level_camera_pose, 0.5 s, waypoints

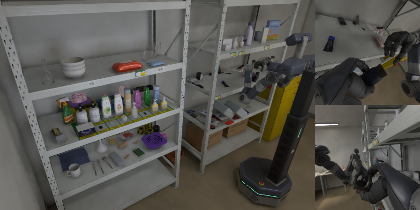R 1059 712 2139, -28 51 -81, -87 -50 -1, 44, tips 15 18 124, 23 77 125, 6 76 125, -10 40 66, -21 39 60. L 1004 778 2071, 84 54 9, 32 -35 -88, 40, tips 15 -19 124, 24 -74 125, 7 -74 125, -10 -43 56, -22 -41 51. Base. Camera 942, 0 47 88, 100 0 0
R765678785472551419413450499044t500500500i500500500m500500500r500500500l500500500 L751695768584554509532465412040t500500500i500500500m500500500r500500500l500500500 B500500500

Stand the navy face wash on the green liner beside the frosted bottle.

R764679785476552418415448493044 L756693766586551507527466410025t503462487i498522494m499520493r500501500l501500500
